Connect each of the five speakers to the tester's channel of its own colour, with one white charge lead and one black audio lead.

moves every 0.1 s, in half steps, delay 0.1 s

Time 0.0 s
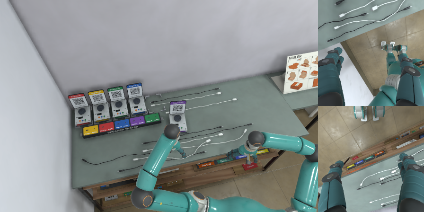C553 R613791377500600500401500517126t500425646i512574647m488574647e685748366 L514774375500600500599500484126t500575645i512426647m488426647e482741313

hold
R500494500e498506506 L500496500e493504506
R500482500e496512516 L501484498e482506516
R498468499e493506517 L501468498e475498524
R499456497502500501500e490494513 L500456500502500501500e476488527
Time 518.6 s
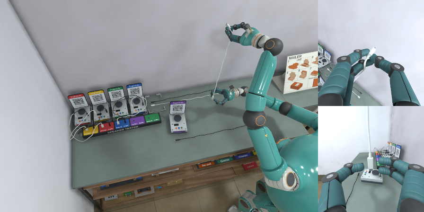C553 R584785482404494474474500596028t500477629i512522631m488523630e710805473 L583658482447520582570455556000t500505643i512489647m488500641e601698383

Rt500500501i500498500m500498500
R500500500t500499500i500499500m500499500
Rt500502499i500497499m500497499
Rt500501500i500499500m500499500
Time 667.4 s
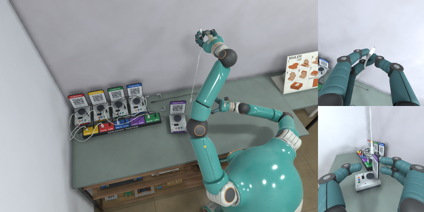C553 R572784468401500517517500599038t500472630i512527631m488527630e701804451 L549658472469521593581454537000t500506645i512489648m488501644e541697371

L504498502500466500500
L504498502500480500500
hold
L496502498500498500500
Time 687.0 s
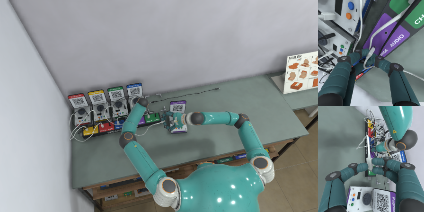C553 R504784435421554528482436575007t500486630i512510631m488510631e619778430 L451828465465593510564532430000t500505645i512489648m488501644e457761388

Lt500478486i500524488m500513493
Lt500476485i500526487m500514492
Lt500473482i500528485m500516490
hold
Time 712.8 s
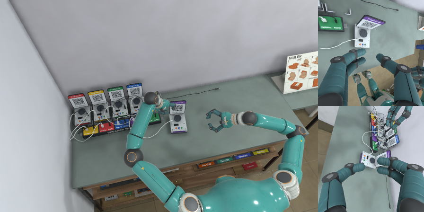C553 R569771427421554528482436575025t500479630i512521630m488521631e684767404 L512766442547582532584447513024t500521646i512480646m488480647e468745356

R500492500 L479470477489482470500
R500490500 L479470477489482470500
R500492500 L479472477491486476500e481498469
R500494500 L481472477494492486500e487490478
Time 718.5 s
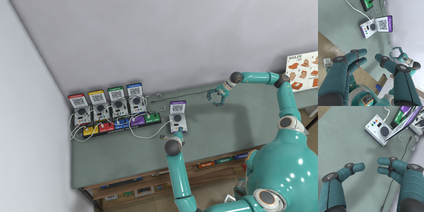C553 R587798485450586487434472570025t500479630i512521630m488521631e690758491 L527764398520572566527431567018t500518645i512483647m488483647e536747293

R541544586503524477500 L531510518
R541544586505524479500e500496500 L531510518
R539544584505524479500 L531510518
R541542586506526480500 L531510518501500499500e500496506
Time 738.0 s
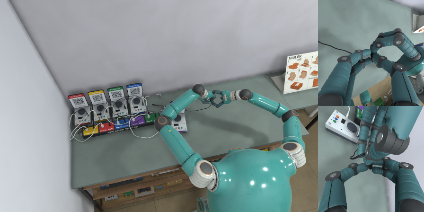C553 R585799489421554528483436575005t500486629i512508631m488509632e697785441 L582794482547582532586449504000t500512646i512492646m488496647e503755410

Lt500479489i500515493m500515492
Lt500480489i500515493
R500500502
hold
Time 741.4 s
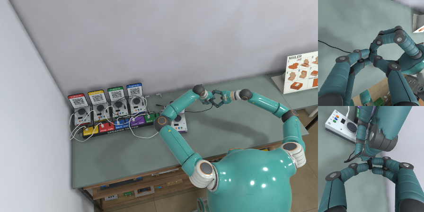C553 R585799489421554528483436575005t500486629i512509632m488509631e697785441 L582795481547582532586449504000t500503646i512489646m488495646e503755410

hold
hold
Rt500503498i500498499m500497499 Lt500488494i500507497
Rt500501500i500499500m500499500 Lm500508496
Rt500499500i500501500m500501500 Li500508497m500509496
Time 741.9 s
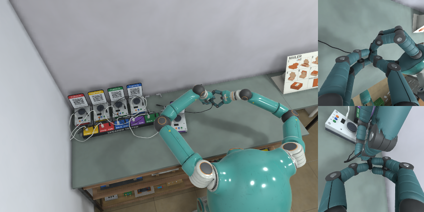C553 R585799489421554528483436575005t500486629i512509632m488509631e697785441 L582795481547582532586450504000t500502646i512489646m488495646e503755410

Rt500497500i500503500m500503500 Lt500488494
Rt500495500i500505500m500505500
Rt500492500i500510499m500509500
Ri500510499m500510499
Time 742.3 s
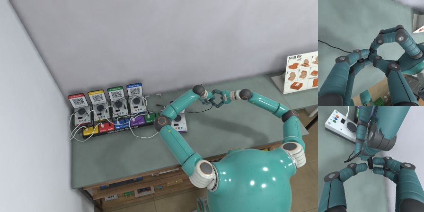C553 R585799489421554528483436575014t500482629i512513632m488513631e697785441 L582795481547582532586450504000t500502645i512489646m488495646e503755410

Rt500497500
Rm500504500 Lt500488494
hold
Lt500487493i500509497
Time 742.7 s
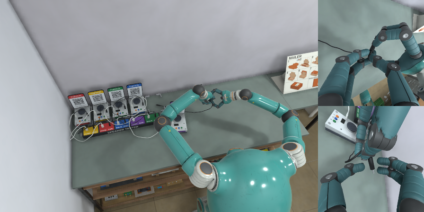C553 R585799489421554528483436575025t500479629i512520631m488520631e697785441 L582795481547582532586449504000t500501645i512489646m488495646e503755410

Lm500510496
hold
Lt500486492i500509496
Li500510496m500511495
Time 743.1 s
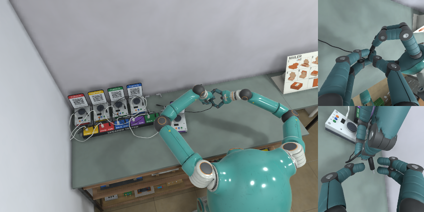C553 R585799489421554528483436575025t500479629i512521631m488520631e697785441 L582795481547582532586449504000t500501645i512489646m488496646e503755410

hold
Lt500486492
Lt500485492i500510496m500511495
R500500500504498496500 Li500511496
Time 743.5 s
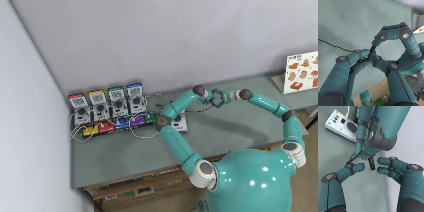C553 R585799489421554528483436575025t500479629i512521631m488520631e697785441 L582795481547582532586449504000t500501645i512490646m488496646e503755410

R500498500512498490500 Lt500484491m500512494
R498496500518496488500
R498496500520496486500
R500498500516496488500 Lt500484490i500512495m500513494
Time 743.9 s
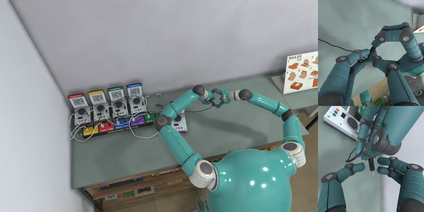C553 R585798489424556532477430568025t500479629i512521631m488520631e696783442 L582795481547582532586449504000t500501645i512490646m488496646e503755410

R500498500508498494500 Lt500483490
hold
Lt500483490i500513495
Rt500506501i500495500m500495500
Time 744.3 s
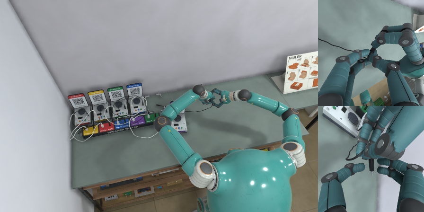C553 R585798490426558534473427563025t500479629i512521631m488520631e696782443 L582795481547582532586449504000t500500645i512490645m488496646e503755410

Lt500482489m500514493
Ri500495500m500495500
Rt500504500i500495500m500495500 Li500513494m500515493
Ri500495500m500495500 Lt500481488i500514494
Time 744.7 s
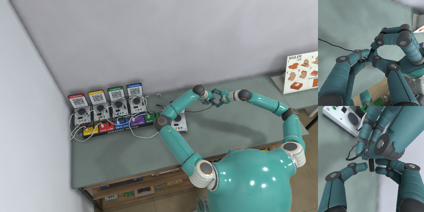C553 R585798489426558534473428563014t500485630i512516631m488515631e696782443 L582795481547582532586449504000t500500645i512490645m488496646e503755410

Rt500503500i500495500m500495500
Rt500503500i500495500m500494500
Rt500499499i500499499m500494499
Rt500500499i500498499m500499499
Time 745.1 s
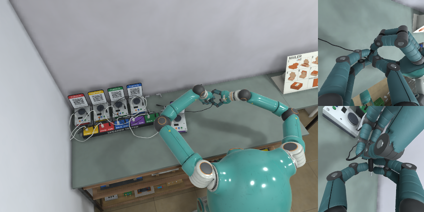C553 R585798490426558534473428563008t500486631i512512632m488511632e696782443 L582795481547582532586450504000t500500644i512490645m488497646e503755410

Rt500503497i500497498m500499498
Rt500506497i500496498m500498498
Rt500505497
Rt500505498i500495498m500496498
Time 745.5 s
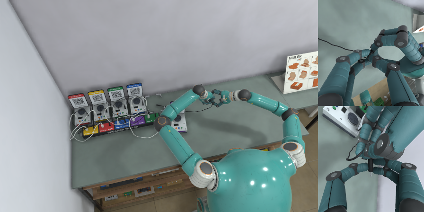C553 R585798490426558534473428563007t500487629i512512631m488510631e696782443 L582795481547582532586449504000t500500644i512490645m488497646e503755410

hold
hold
Lt500484490i500512495m500513493
Lt500496496i500505498m500503497
Lt500512500i500497500m500491500
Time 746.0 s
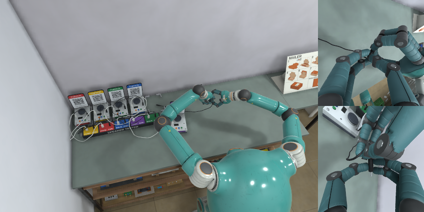C553 R585798490426558534473428563007t500487629i512511631m488510630e696782443 L582795481547582532586449504000t500500644i512490645m488497646e503755410

Lt500518501i500493501m500486501
Lt500520502i500492502m500485502
Lt500515502m500488502
Lt500505501i500497501m500496501
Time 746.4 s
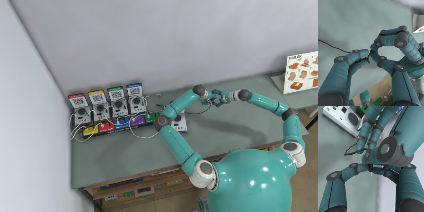C553 R585798489426558534473428563006t500487629i512511631m488510630e696782443 L582795481547582532586449504015t500517645i512484646m488484647e503755410

Lt500499500
L500500500m500502500
L498498504
L496498506t500495500i500506499m500506499
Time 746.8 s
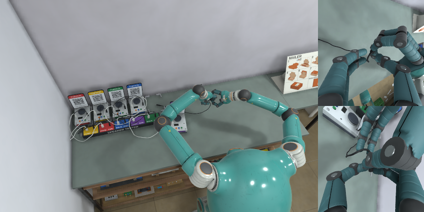C553 R585798489426558534473428563006t500487629i512511631m488510630e696782443 L582795481547582532586449504019t500519645i512483647m488482647e503755410

Lm500506499
Lt500495500i500506500m500506500
Lt500495500i500505500m500505500
Lt500495500i500504500m500505500
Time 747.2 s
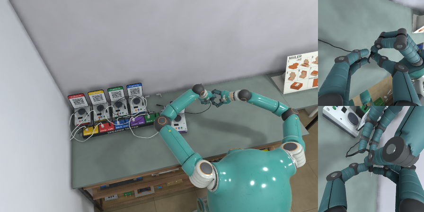C553 R585798489426558534473428563006t500487629i512511631m488510630e696782443 L582795482547582532586449504009t500514645i512488646m488487647e503755410

Lt500501500i500505500m500506500
L500500500t500501500i500505500m500506500
Li500505500m500506499
Li500500499m500507499
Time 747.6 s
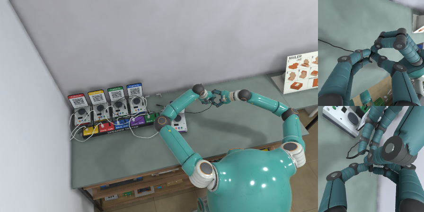C553 R585798490426558534473428563006t500487629i512511631m488510630e696782443 L582795482547582532586449504005t500514646i512492647m488492647e503755410

Li500499499m500507499
Lt500496499i500503499m500503499
Lt500488495i500510497m500507496
Lt500482491i500515494m500512493
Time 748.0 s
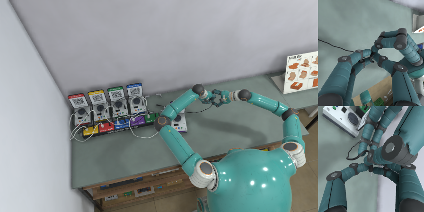C553 R585798490426558534473428563006t500487629i512511631m488511631e696782443 L582794482547582532586449504002t500514646i512493646m488496647e503755410

Lt500484493i500513495m500511495
Lt500490495i500511495m500507496
Lt500490496m500506497
Lt500491496m500505497
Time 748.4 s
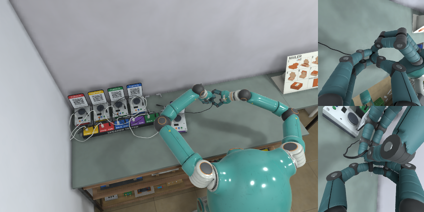C553 R585798490426558534473428563006t500487629i512511631m488511631e696782443 L582794482547582532586449504000t500508644i512494647m488500645e503755410

Lt500493497i500509496m500504498
Lt500491496i500511495m500505497
Lt500489494i500513494m500507496
Lt500487493i500514493m500509495
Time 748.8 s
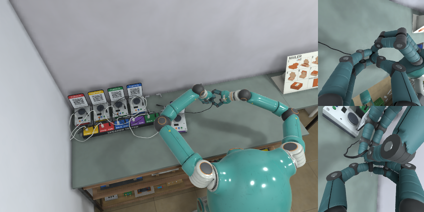C553 R585798490426558534473428563006t500487629i512511631m488511631e696782443 L582794482547582532586449504000t500509644i512494647m488500645e503755410

Lt500485492i500515492m500509495
Li500516492m500510495
Lt500484492
Rt500503498 Li500517492
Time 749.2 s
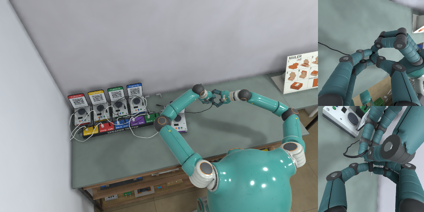C553 R585798490426558534473428563006t500487629i512511631m488511631e696782443 L582794482547582532586449504000t500508643i512495646m488502643e503755410

Rt500501499i500499499m500498499 Lm500509495
Rt500499500i500501500m500501500
Rt500498500i500502500m500502500
Rt500497500i500503500m500504500
Rt500496500i500504500m500505500 Lt500486493i500516493m500508496
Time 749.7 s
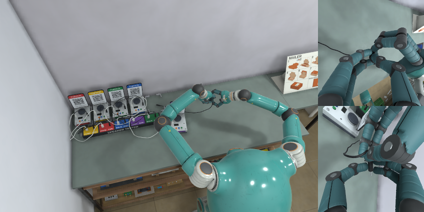C553 R585798490426558534473428563009t500486630i512512630m488512631e696782443 L582794482547582532586449504000t500508644i512494647m488502644e503755410

Rt500493500i500509501m500508500 Lt500491496i500512495m500504498
Rt500495500i500510501 Lt500495498i500509497m500501500
Ri500508500
Ri500502500 Lt500494497i500509496
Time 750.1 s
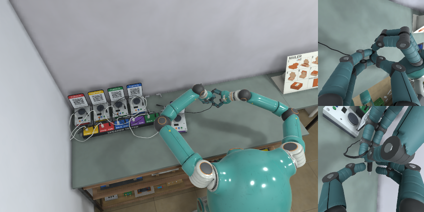C553 R585798489426558534473428563022t500480630i512519631m488518631e696782443 L582794482547582532586449504000t500508644i512494647m488502644e503755410

Lt500493497m500503499
Ri500498500
hold
hold
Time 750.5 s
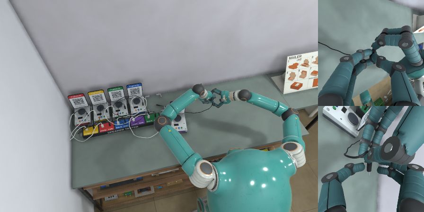C553 R585798489426558534473428563025t500478630i512521631m488520631e696782443 L582794482547582532586449504000t500509644i512495647m488501645e503755410

R514502506
R526502512498502504500
R530502515494506510500
R526502510490508516500 L500496500
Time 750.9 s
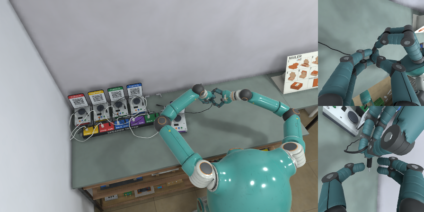C553 R588798491425557534474428564025t500478630i512520631m488520631e698782442 L582794482547582532586449504000t500509644i512495647m488501645e503755410

R524500504488510518500 L494472504
R524496498488510518500t500496500i500504500m500504500 L486444508502500500500
R522492494488510518500t500493500i500507500m500507500 L478418510506500498500e494456490
R518490488488508520500t500494500i500506500 L472404513510500498500e490456486
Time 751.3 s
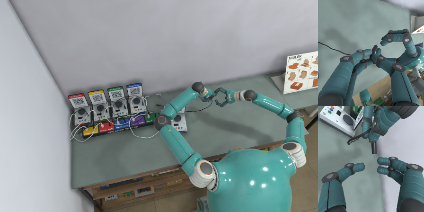C553 R593798492421550535488431571026t500478630i512521631m488521631e704784438 L580788483547582533586449504000t500509644i512495647m488501645e503752410

R512488484488508520500 L466398515516500496500e486464482
R508490482488508518500 L462400517520500494500
R504486482488508518500 L458398519522500494500
R502490478486506518500 L456406519522498496500
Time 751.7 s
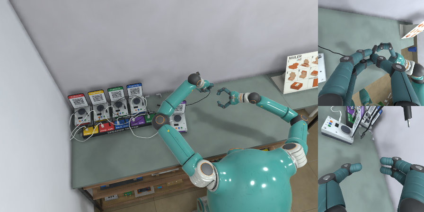C553 R596795489417542536502437578037t500472630i512527631m488527631e709787434 L573766486549576542585447497000t500509644i512495647m488501645e500744406

R498486478488506520500 L454404519522498496500
R496488480486506520500 L452402519522500496500
R494488480486506520500 L454404519522500496500
R494488480486504518500 L454404517522498494500
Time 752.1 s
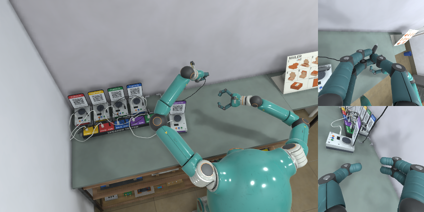C553 R596792484413533536514447584038t500472630i512527631m488527631e712791430 L563745490551567554583445489000t500509644i512495647m488501645e497738402

R492488480486504518500 L458400515522498496500
R490488480486504520500 L462400513522498496500
R488490480486504520500 L466398509522498496500
R488490484486504520500 L470398503522498496500
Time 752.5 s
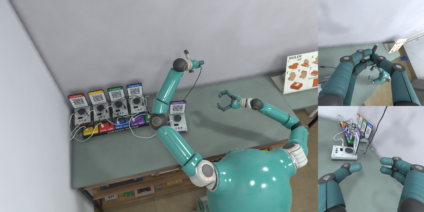C553 R595789480410525536524459588038t500472630i512527631m488527631e712796428 L554722494552555565581445480000t500509644i512495647m488501645e498733400

R486488484486502518500 L480394498522496498500
R484490484486502518500 L490394492522496498500
R484490484486502520500 L500392484524496498500
R482492486486502520500 L506394480524496498500
